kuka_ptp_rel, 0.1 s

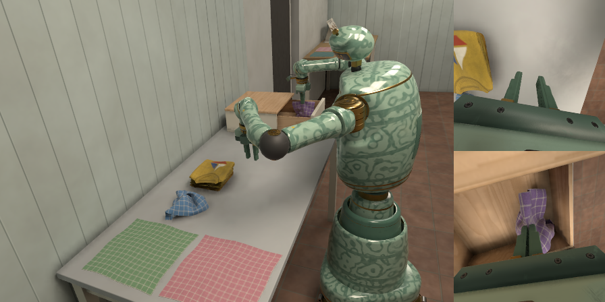R joints 111 82 -100 106 119 -112 59, 442 -497 920, 1 -17 -99, 0 -99 17, 2. L joints 97 61 -81 117 130 -112 -9, 452 262 932, -2 -8 -100, -98 20 0, 28. Torso joints 247. Base. Camera -48 1390 1558, 43 -79 -43, -90 -44 -9

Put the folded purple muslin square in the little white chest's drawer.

R: PTP_REL {A1 -0.80, A2 -0.89, A3 -0.52, A4 1.49, A5 -1.57, A6 0.29, A7 2.36}
R: GRIP(0.0)
